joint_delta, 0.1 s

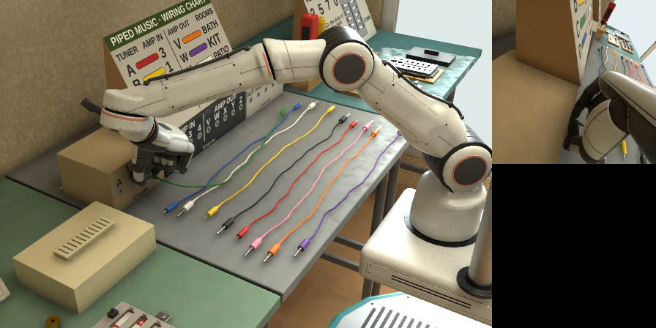R joints -40 43 64 -71 112 105, 651 298 46, 22 0 -97, -5 -100 -1, 1, tips 23 50 154, 26 80 157, 9 64 89, -15 61 80, -31 59 73. Torso joints 317. Base. Camera -147 1181 800, 45 -72 -52, -85 -53 0

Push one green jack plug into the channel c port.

R499474518493520494508t501496500i499508499m500499508r501496505l500499505 B500500500
